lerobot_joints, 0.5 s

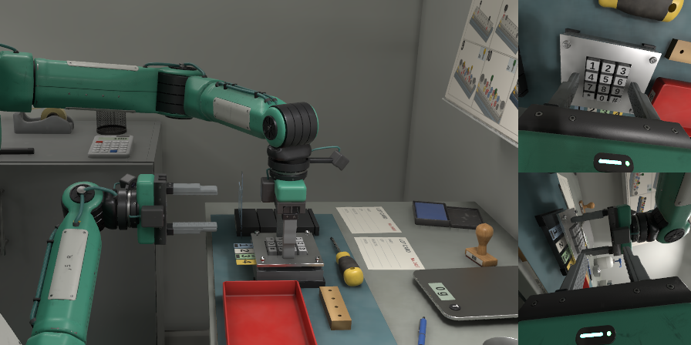R joints 30 11 -70 124 -51 -87 -30, 516 20 126, 100 1 0, 0 0 100, 55. L joints 84 15 -85 79 83 -93 63, 647 18 66, 0 2 -100, -1 -100 -2, 75. Torso joints 490. Base. Camera 485 -1105 559, 10 95 -31, 100 -9 3
{"right_j1.pos": 29.9, "right_j2.pos": 11.4, "right_j3.pos": -69.5, "right_j4.pos": 124.3, "right_j5.pos": -51.0, "right_j6.pos": -86.8, "right_j7.pos": -29.7, "right_grip.pos": 50, "left_j1.pos": 84.2, "left_j2.pos": 15.3, "left_j3.pos": -84.7, "left_j4.pos": 79.1, "left_j5.pos": 83.1, "left_j6.pos": -93.2, "left_j7.pos": 63.0, "left_grip.pos": 69, "t1.pos": 490.2, "forward.pos": 0.0, "left.pos": 0.0, "turn_left.pos": 0.0}

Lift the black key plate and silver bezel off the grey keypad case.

{"right_j1.pos": 29.9, "right_j2.pos": 11.4, "right_j3.pos": -69.5, "right_j4.pos": 124.3, "right_j5.pos": -51.0, "right_j6.pos": -86.8, "right_j7.pos": -29.6, "right_grip.pos": 50, "left_j1.pos": 84.2, "left_j2.pos": 15.2, "left_j3.pos": -84.7, "left_j4.pos": 78.8, "left_j5.pos": 83.1, "left_j6.pos": -93.3, "left_j7.pos": 62.8, "left_grip.pos": 20, "t1.pos": 490.2, "forward.pos": 0.0, "left.pos": 0.1, "turn_left.pos": 0.0}
